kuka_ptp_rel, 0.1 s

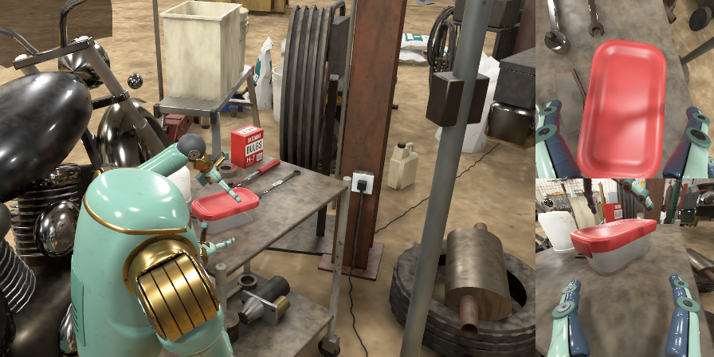R joints 29 -8 -78 100 -33 -47 137, 297 269 738, 63 75 -19, 76 -64 0, 83, tips 0 -50 96, 0 49 97. L joints 1 56 31 126 55 -93 115, 373 375 791, 52 9 -85, 20 -98 2, 83, tips 0 63 88, 0 -63 88. Torso joints 193. Camera -108 -757 1450, 42 79 -45, 89 -46 3

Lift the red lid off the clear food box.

L: PTP_REL {A1 -0.64, A2 -0.27, A3 -0.19, A4 0.21, A5 -0.68, A6 0.95, A7 -1.46}
